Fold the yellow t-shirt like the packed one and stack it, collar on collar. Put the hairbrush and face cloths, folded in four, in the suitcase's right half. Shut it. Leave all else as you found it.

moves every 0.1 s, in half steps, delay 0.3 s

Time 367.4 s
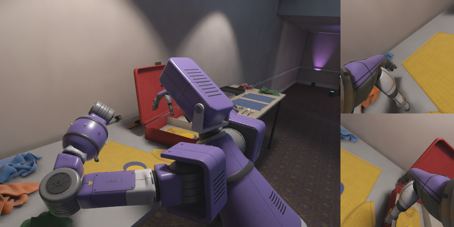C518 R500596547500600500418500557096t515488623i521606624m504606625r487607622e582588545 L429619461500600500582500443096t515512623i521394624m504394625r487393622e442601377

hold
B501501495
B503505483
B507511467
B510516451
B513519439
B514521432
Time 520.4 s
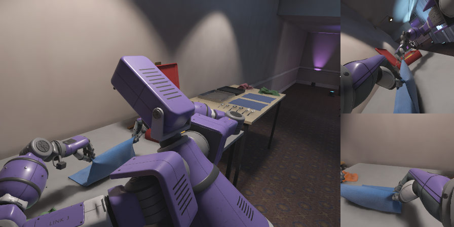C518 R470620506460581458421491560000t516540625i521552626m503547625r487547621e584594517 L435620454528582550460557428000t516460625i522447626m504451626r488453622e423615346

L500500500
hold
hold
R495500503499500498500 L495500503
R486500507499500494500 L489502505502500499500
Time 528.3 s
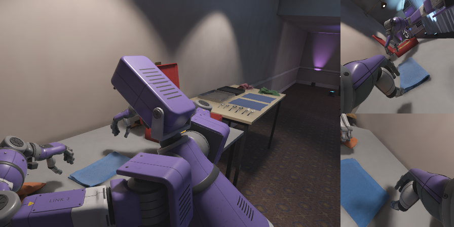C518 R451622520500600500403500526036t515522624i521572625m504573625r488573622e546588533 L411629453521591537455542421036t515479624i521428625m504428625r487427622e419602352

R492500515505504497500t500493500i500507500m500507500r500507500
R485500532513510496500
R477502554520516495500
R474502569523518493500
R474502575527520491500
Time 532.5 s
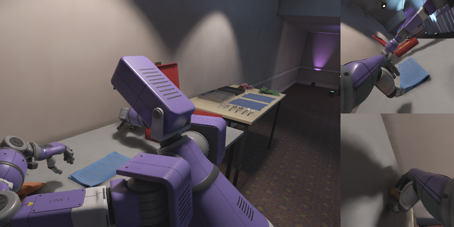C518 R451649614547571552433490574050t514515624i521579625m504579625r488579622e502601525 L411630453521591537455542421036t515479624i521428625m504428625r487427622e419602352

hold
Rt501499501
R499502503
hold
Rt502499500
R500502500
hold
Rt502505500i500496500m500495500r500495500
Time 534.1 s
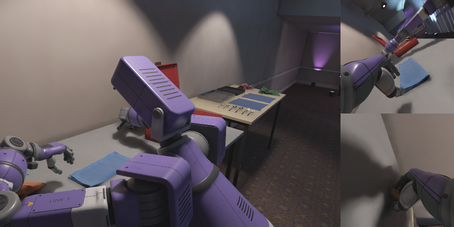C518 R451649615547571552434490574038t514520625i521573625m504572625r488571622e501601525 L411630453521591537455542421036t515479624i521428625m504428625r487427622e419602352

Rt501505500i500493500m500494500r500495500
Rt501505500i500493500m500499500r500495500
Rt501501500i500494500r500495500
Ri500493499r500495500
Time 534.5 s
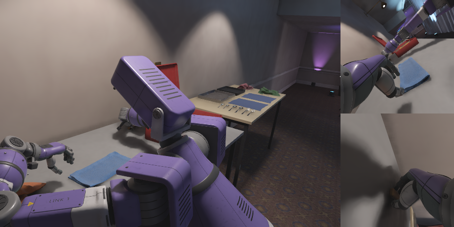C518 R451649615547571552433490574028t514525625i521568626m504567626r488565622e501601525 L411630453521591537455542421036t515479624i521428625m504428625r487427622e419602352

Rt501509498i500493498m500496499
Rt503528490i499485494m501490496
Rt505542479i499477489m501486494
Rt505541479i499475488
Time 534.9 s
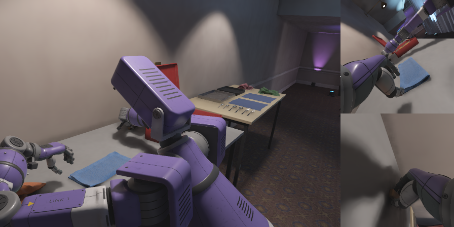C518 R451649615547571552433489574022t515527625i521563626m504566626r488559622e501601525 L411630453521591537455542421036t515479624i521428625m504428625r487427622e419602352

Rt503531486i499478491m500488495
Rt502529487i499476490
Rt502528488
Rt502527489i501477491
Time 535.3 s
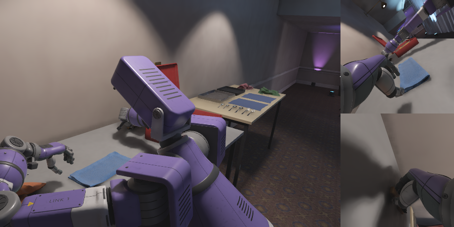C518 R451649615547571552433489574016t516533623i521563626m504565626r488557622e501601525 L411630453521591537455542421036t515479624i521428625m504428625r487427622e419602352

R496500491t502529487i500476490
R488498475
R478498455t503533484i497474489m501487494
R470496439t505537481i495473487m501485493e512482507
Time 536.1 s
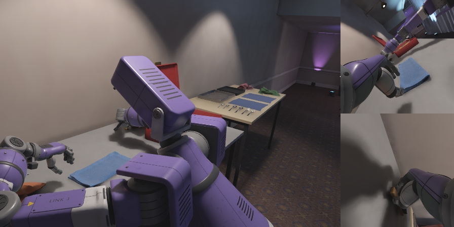C518 R447648607547571553433489574011t514534623i519564626m503557622r488557622e504599527 L411630453521591537455542421036t515479624i521428625m504428625r487427622e419602352

R467488425
R468488426e486486494
R470486426
R473486426
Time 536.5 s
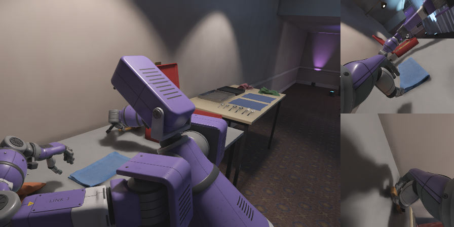C518 R440645591546571552433489574009t513536623i523564626m504555621r488555622e505596527 L411630453521591537455542421036t515479624i521428625m504428625r487427622e419602352

R473486426t509535481i496466484m500499501
R475488430t508529487i497470487m500501502
R481490443t508526488i497471487m500502502
R486492458t508527488m500503502
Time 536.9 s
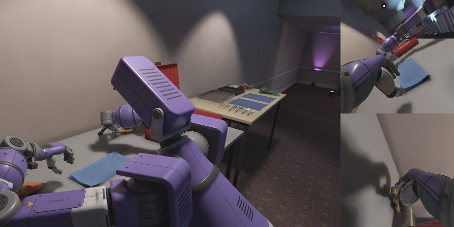C518 R433642575546572552433489574008t512536623i523564626m504555622r488555622e501594526 L411630453521591537455542421036t515479624i521428625m504428625r487427622e419602352

R492494475i500470487
R495498489
R499500498e499492498
hold
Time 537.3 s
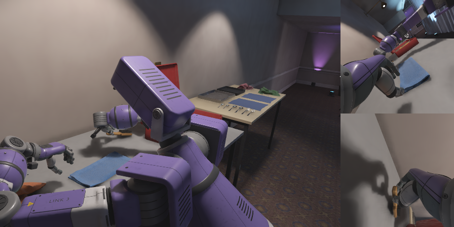C518 R429640563546572552433489574010t515535623i519565626m504554623r488555622e498594524 L411630453521591537455542421036t515479624i521428625m504428625r487427622e419602352

hold
hold
R500500500 L512500514496500502500t500506500i500494500m500494500r500494500
L524500531491502504500t500507500i500493500m500493500r500493500
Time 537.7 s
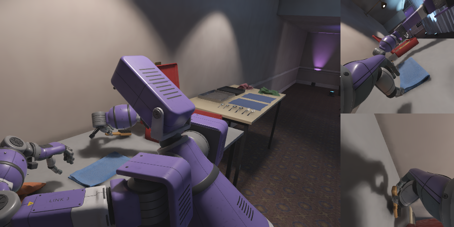C518 R429640561546572552433489574011t516535623i520565626m504556624r488555622e497593523 L411629453521591537455542421036t515479624i521428625m504428625r487427622e419602352

L539500548486502507500
Rt504527488 L546504558483500511500e490464552
L551506562481500511500e492458557
L551508564481500511500e496460564
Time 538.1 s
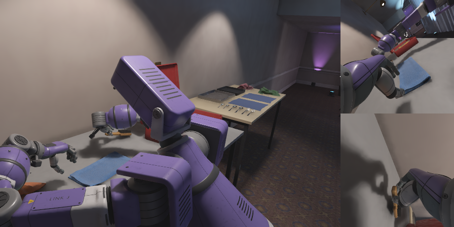C518 R429640561546572552433490574011t516535623i520565626m504556624r488555622e497593523 L413630456520592534454539420045t515483624i521423625m504423625r487422622e418601355

L551512564481500511500e500464573
L553516563479502512500e505466582
L549524558481502511500e509474578
L547534555481500511500e514478578
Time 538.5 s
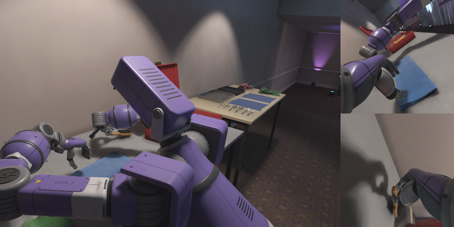C518 R429640561546572552433490574011t515535623i520565626m504556624r488555622e497593523 L423631468513597521451525416050t515486624i521421625m504421625r487420622e417593367

L541538551483500511500e518482573
L537540544485500510500
L528532533488500508500
L520524522492500506500
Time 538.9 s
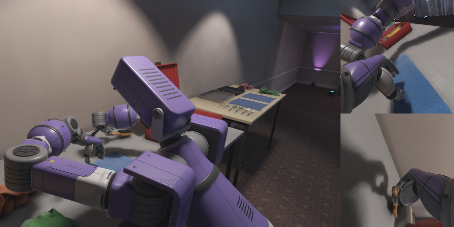C518 R429640562546572552433490574011t515535623i520565626m504556624r488555622e497593523 L433636480504600507449508414050t515486624i521421625m504421625r487420622e418587384

L510512511
hold
Ri499469486m500502501
hold
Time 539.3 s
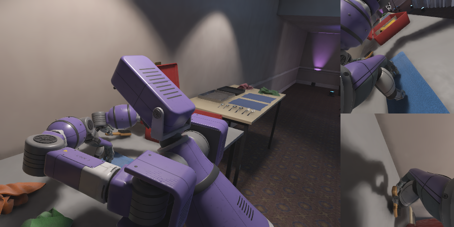C518 R429640562546572552433490574011t515535623i520565626m504556624r488555622e497593523 L439644487499600497449497414050t515486624i521421625m504421625r487420622e422586396

hold
L500510500
Rt510526489m500499500 L500518500
L500522500
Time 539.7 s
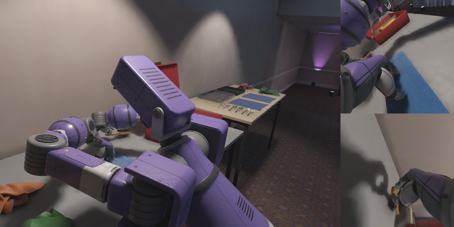C518 R429640561546572552433490574010t513535623i524564626m504558624r488555622e497593523 L440644487498600497449496414050t515486624i521421625m504421625r487420622e422586397

L500518500
Rt512526489i495471486 L498514501
L498512501
Lm500499501
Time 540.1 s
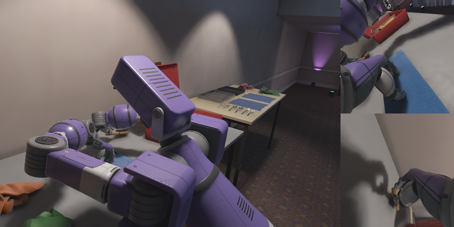C518 R429640561546572552433490574010t511536623i525563626m504558625r488555622e497593523 L440647487498600497449496414050t515486624i521421625m504421625r487420622e422588397

Li499499501
Rt510527488i497472487m500495496 Lm500498501
Rt508520493i498476490m500497498 Li499498501
Rt507516494i497478491m500499499 Lt500497500i500502500m500501501r500503500
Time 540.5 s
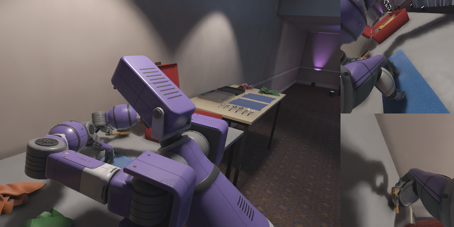C518 R429640561546572552433490574011t514534623i522563626m504557625r488555622e497593523 L440648488499600498449497414049t515486624i521422625m504422625r487420622e422589397

Rm500502501 Lt500495500i500505500m500504501r500505500
Lt500495500i500505500r500505500
Rt504519494i499480492 Lt500495500i500505500m500505500r500505500
Lt500496500i500505500m500505500r500505500
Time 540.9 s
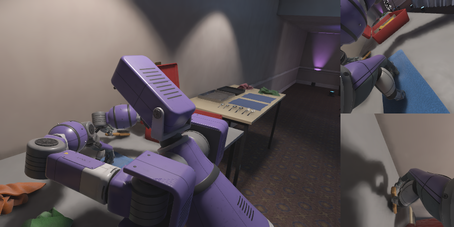C518 R429640561546572552433490574011t516533624i524563626m504554622r488555622e497593523 L440648488499600498449498414049t515486624i521422625m504422625r487421622e422589397

Rt501519494 Lt500496500i500505500m500505500r500505500
Lt500496500i500505500m500505500r500506500
Lt500496500i500505500m500505500r500506500
Rt500519494 Lt500495500i500505500m500504500r500506500
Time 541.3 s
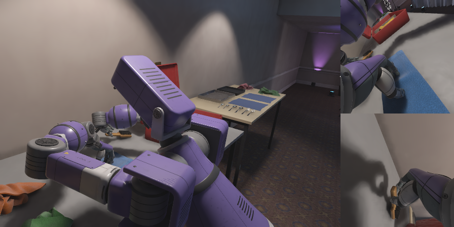C518 R429640561546572552433490574013t520531624i521563626m504556623r488555622e497593523 L440648488499600498449498414039t515481624i521427625m504427625r487427622e422589397

Lt500495500i500505500m500504500r500506500
Lt500495500i500505500m500504501r500506500
Lt500495500i500505500m500504501r500506500
Lt500494500i500505500m500504500r500506500
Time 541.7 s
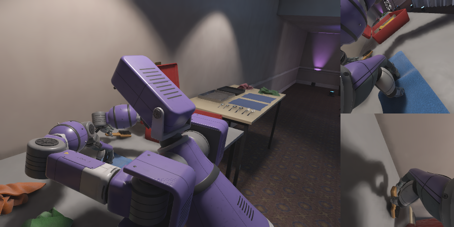C518 R429640561546572552433490574013t519531624i521563626m504556623r488555622e497593523 L440648488499600498449498414031t515478624i521432625m504433625r487434622e422589397

Lt500494500i500505500m500505500r500506499
Lt500494500i500505500m500505500r500506499
Lt500493500i500506500r500506500
Lt500492499i500506500m500505500r500505500
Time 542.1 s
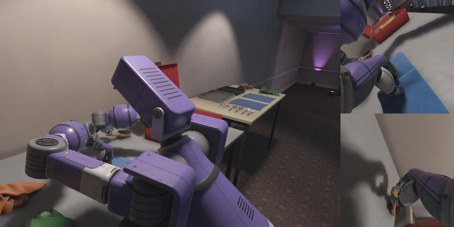C518 R429640561546572552433490574013t517531624i521562626m504556623r488555622e497593523 L440648488499600498449497414021t515474625i521437626m504438625r487441622e422589397

Lt500496499i500507499m500505500r500506500
Li500502499m500505500
Rt501520493i499481493 Lm500506500r501504499
Lt500494499i500502499m500501499r501500499
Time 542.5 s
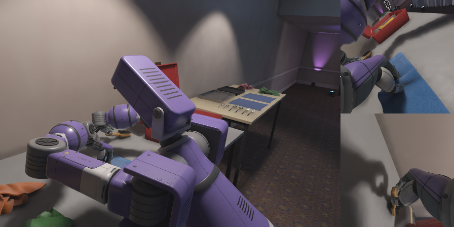C518 R429640561546572552433490574013t517531624i521562626m504556623r488555622e497593523 L440648488498600498449497414014t515471626i521442626m504442626r487448622e422589397

Lt502477493i499512496m500505497
Lt505461483i498521491m501510494
Lt507451473i498527486m501514493
Lr500501500
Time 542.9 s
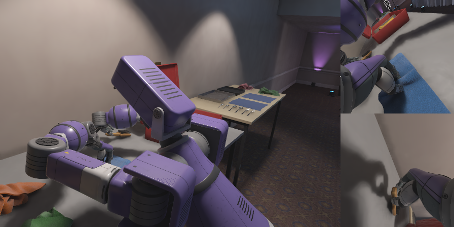C518 R429640561546572552433490574013t515532624i521562626m504556623r488555622e497593523 L440648488498600498449497414012t514472625i521444625m504446626r488452622e422589397

hold
Rt505518494 Li497526486m501515493r500502500
Lt508454474i497527486r500503500
hold
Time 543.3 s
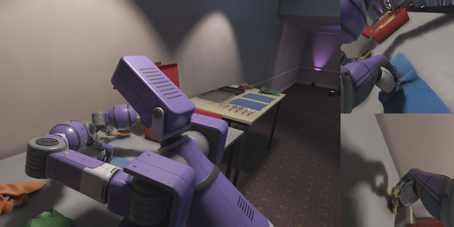C518 R429640561546572552433490574012t514532624i521563626m504556623r488555622e497593523 L440648488498600497449497414005t514466624i522447625m504445625r488450622e422589397

hold
R500506500 Li497527485m496514493
R499514498 Lt507453473
R498522496
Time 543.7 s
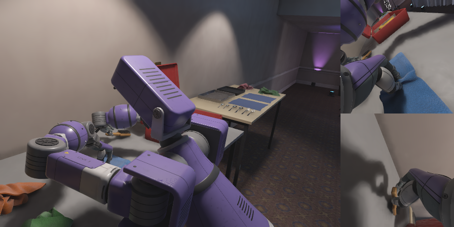C518 R429640561546572552433490574012t515532624i521563626m504556623r488555622e497593523 L440648488498600497449497414005t515467624i522447625m509447625r487452622e422589397

R498526496
R498526496
R500526496 Li497528485
R501520497t503521493i499479492m500499500
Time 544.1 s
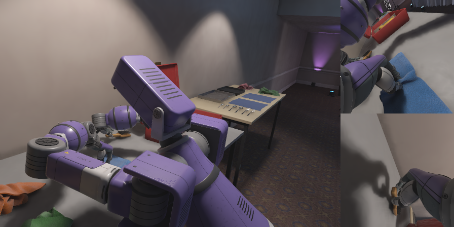C518 R429642561546572552433490574012t515532624i521563626m504556623r488555622e496594523 L440648488498600497449497414005t514467624i521447626m509447625r487452622e422589397

R499514498t503526490i499476490m500498499 Lm496515492
Rt504530488i499474489m500497499
Rt504530487
Rt504531487i499473488m501496499r500499500
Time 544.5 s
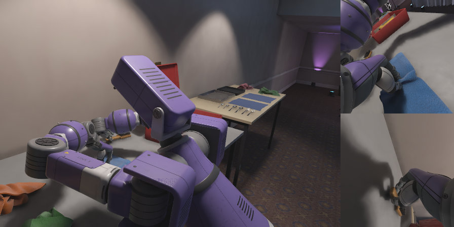C518 R429647560547572552433490574012t516532624i520562626m504556623r488555622e496597523 L440648488498600497449497414005t514467624i522447626m509447625r487452622e422589397

hold
Rt505524491i495478491
Rt501508498i497493498m500499500r500501500
Rt500499500i500501500m499501500
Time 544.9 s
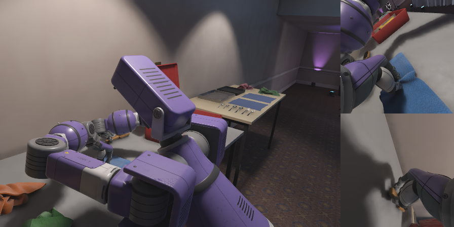C518 R429648560547571552433489574009t514534624i525562626m504554622r488555622e496597522 L440648488498600497449497414005t514467624i521447626m508447625r487452622e422589397

Ri500501500m499502500r500502500
Rt500499499i501501499m500503500r500503500
Rt500498499i500502499m500503500r500504500
Rt500495500i500506500m500507501r500508500
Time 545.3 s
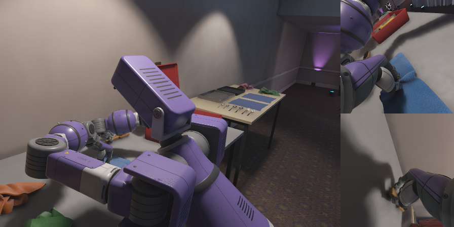C518 R429648560546572552433489574011t514532624i525563626m504553622r488555622e496597522 L440648488498600497449497414005t514467624i521447626m508447625r487452622e422589397

Rt501489501i498510500m500514503r500516500
Rt501486501i497513500m500519503r500519500
Rt501488501m500516502r500515500
Rt500493500i498505500
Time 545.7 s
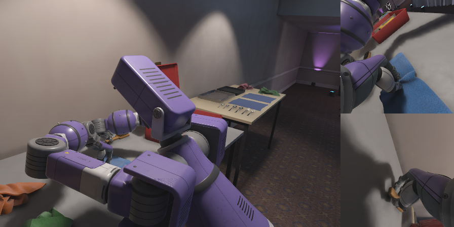C518 R429648560546572552433490574018t514529623i525567626m504558622r488560622e496597522 L440648488498600497449497414005t514467624i521447626m508447625r487452622e422589397

hold
Ri499500500
hold
hold
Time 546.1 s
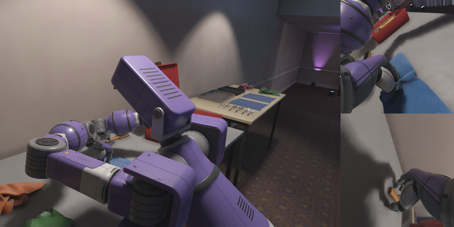C518 R429648560546572552433490574049t515515625i522579626m504578625r488579622e496597522 L440648488498600497449497414005t514467624i521447626m508447625r487452622e422589397

hold
R501498502495500504500
R502496504488498508500
R503492505482498513500
R504490507478498518500
R504490509477498520500
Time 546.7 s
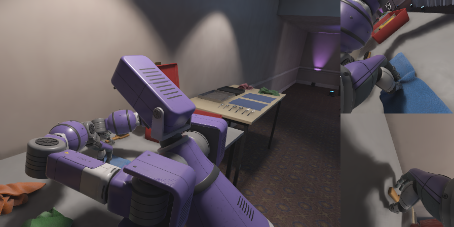C518 R429648560546573551433490574050t515514624i521579626m504579625r488580622e496597523 L440648488498600497449497414005t514467624i521447626m508447625r487452622e422589397

R504492509476498519500m500501500
R506492508476498519500
R506492508477498520500e539492516
R507494510477498520500e538492515
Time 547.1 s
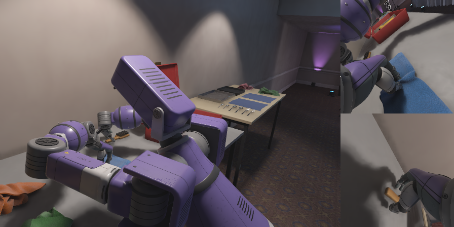C518 R429646561535584540433493574050t515514624i521579626m504579625r488580622e503596526 L440648488498600497449497414005t514467624i521447626m508447625r487452622e422589397

R507494510477500520500
R508494512475500521500
R511496513477500520500
R511496513478500520500
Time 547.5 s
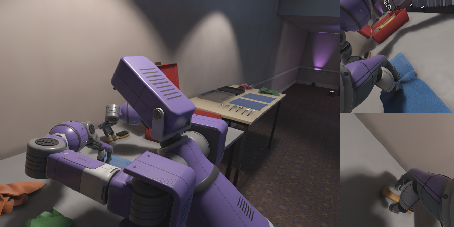C518 R430645562522594525433496574050t515514624i521579626m504579625r488580622e511594530 L440648488498600497449497414005t514467624i521447626m508446625r487452622e422589397

R510496511479500517500
R507496510485500514500
R504498509489498510500
hold
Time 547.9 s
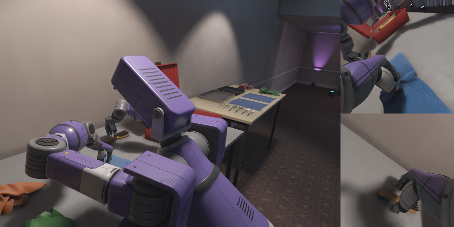C518 R432644563508599509433499574051t515514624i521579626m504579625r488580622e519595532 L440648488498600497449497414005t514467624i521447626m508446625r487452622e422589397

hold
R499502498500500500500
hold
hold
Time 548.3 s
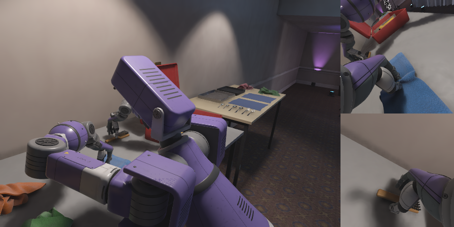C518 R433643565500600500433500574051t515514624i521579626m504579625r488580622e523595532 L440648488498600497449497414005t514467624i521447626m508447625r487452622e422589397

R498506501500496500500
R497510499499490498500
R497516499497486499500
R496518497498482501500
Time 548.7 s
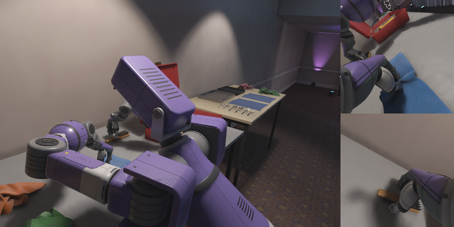C518 R433643565500600500433500574051t515514624i521579626m504579625r488580622e523596532 L440648488498600497449497414005t514467624i521447626m508446625r487452622e422589397

R497518499500482500500
R497516499499484498500
R497514499499486498500
R497510499500490500500
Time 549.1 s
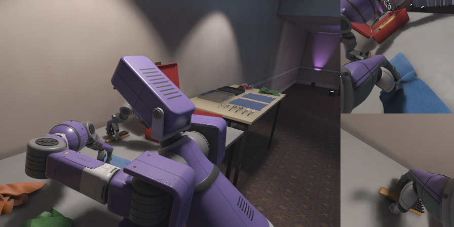C518 R432646564500600499426501567051t515514624i521579626m504579625r488580622e524597533 L440648488498600497449497414005t514467624i521447626m508446625r487452622e422589397

R498506501500494500500
hold
hold
Rt500503500i500497500m500497500r500497500
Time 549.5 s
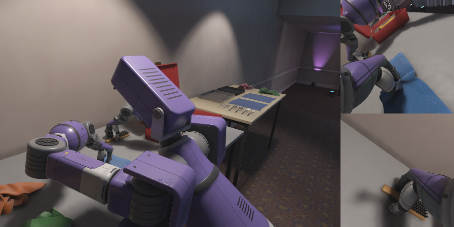C518 R432649564501600499420501559051t515514624i521579626m504579625r488580622e524598532 L440648488498600497449497414005t514467624i521447626m508446625r487452622e422589397

Rt500505500i500495500m500495500r500495500
Ri500494500r500495500
Rt500505500i500494500m500495500r500495500
Rt500504500i500494500m500495500r500495500
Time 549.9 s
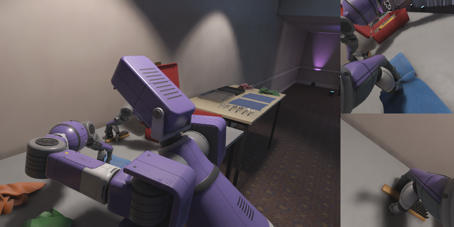C518 R432649564501600499419501558048t515515624i521578626m504578625r488578622e524598532 L440648488498600497449497414005t514467624i521447626m508446625r487452622e422589397

Rt500504500i500494500m500495500r500495500
Rt500504500i500493500m500495500r500494500
Rt500505500i500493500m500495500r500494500
Rt500505500i500493500m500495500r500494500
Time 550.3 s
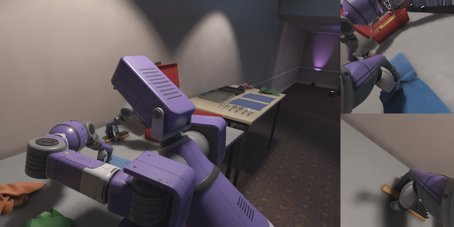C518 R432649564501600499419501558035t515521625i521571626m504571625r488572622e524598532 L440648488498600497449497414005t514467624i521447626m508446625r487452622e422589397

Rt500505500i500493500m500495500r500494500
Rt500505500i500493499m500495500r500494500
Rt500501500i500497499m500495500r500494500
Rm500495500r500500499
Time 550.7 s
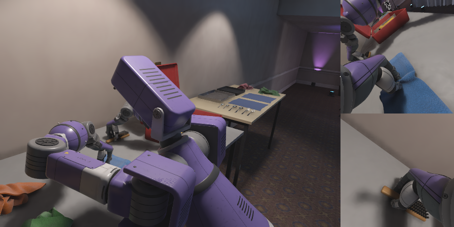C518 R432649564501600499419501558023t515526625i521562626m504565625r488564622e524598532 L440648488498600497449497414005t514467624i521447626m508446625r487452622e422589397

Rt500501499m500495500r500501499
Rt501512497i499495498m501498499r500498499
Rt503530490i499485495m501494497r500497499
Rt505544480i498477490m501489494r500495498
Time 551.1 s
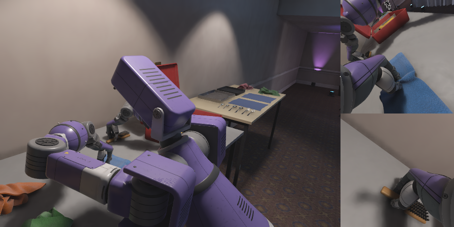C518 R432649564501600499419502558020t515525625i521560626m504560626r488561622e524598532 L440648488498600497449497414005t514467624i521447626m508446625r487452622e422589397

Rt506546476i498473487m501486493r501494498
Rt505546476i496473486
Ri494474487m500486493
Ri496473486
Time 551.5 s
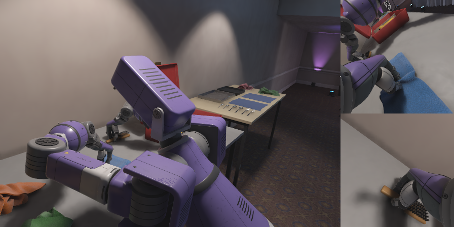C518 R432649564501600499419502558016t516528624i525558625m504560625r487560621e524598532 L440648488498600497449497414005t514467624i521447626m508446625r487452622e422589397

Ri497472486
hold
R500500500 L499508498
R500498500 L499498498
R500494500 L499484498
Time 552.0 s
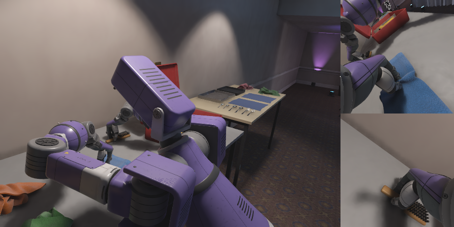C518 R432649564501600499419501558015t516529624i522559626m504559625r488559621e524598532 L440648488498600497449497414005t514467624i521447626m508446625r487452622e422589397

R500488500 L499464498e500480496
R501484497501498502500 L499448498502500499500i497528485e500470491
R503484496 L499440498e501470493
R504484498501498502500 L499440498502502499500e503468496
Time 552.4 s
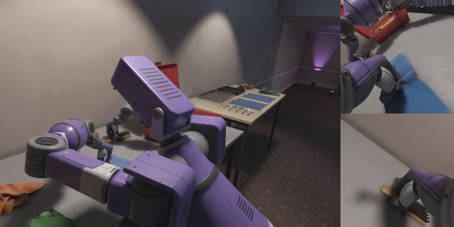C518 R432648564501600499419502558015t516529624i522559626m504559625r488559621e524598532 L440645488498600497449497414005t514466624i521447626m507446625r487452622e422588397

R504486498501496502500 L497440499502500499500m498516492
R505486496500494500500 L496444497504498498500
R507484492500492500500 L497444495t508452473
R509484491500490500500 L496444491502498499500i497529485m503516492
